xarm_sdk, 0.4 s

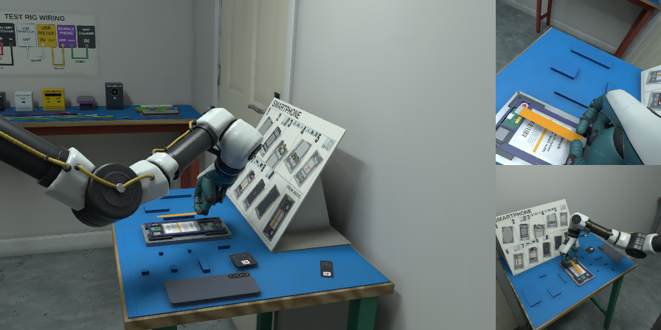R 509 -397 41, -26 17 -95, 76 64 -10, 2, tips 18 34 106, 18 57 108, 6 45 65, -10 42 58, -21 41 53. Base. Camera -439 -890 480, 89 35 -28, 38 -92 4
arm.set_servo_cartesian([509.1, -397.3, 40.6, -174.3, -17.1, 128.4])
arm.set_gripper_position(22)
arm.move_thumb(18.1, 33.6, 106.5)
arm.move_index(18.5, 57.4, 108.0)
arm.move_middle(6.2, 44.6, 65.2)
arm.move_ring(-10.1, 42.1, 58.3)
arm.move_little(-21.4, 40.9, 52.9)
base.move(0.0, 0.0, 0.0)

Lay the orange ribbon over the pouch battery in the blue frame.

arm.set_servo_cartesian([508.4, -397.5, 28.9, -174.0, -17.2, 128.4])
arm.set_gripper_position(0)
arm.move_thumb(17.7, 37.3, 104.8)
arm.move_index(19.2, 53.8, 106.4)
arm.move_middle(6.2, 44.5, 65.2)
arm.move_ring(-10.1, 42.4, 58.0)
arm.move_little(-21.3, 41.1, 52.3)
base.move(0.2, -0.1, 0.0)
